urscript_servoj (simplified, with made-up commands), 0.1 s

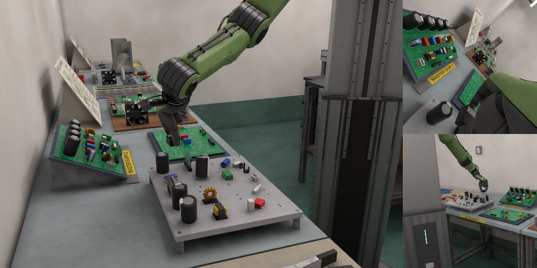R joints 23 35 46 -108 116, 327 -538 100, -22 10 -97, -81 -58 12, 14, tips 15 27 124, 16 68 125, 6 45 63, -10 43 55. Torso joints 901. Base. Camera 1171 -283 414, -92 -20 -33, -20 98 -2
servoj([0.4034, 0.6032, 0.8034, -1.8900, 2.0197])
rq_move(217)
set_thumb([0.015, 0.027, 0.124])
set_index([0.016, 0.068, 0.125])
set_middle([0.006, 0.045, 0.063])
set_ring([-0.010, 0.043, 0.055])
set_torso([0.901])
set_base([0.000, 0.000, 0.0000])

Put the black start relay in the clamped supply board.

servoj([0.2818, 0.6526, 0.9215, -1.8535, 1.9039])
rq_move(253)
set_thumb([0.017, 0.047, 0.118])
set_index([0.018, 0.048, 0.119])
set_middle([0.006, 0.044, 0.064])
set_ring([-0.010, 0.042, 0.056])
set_base([0.000, 0.000, 0.0002])
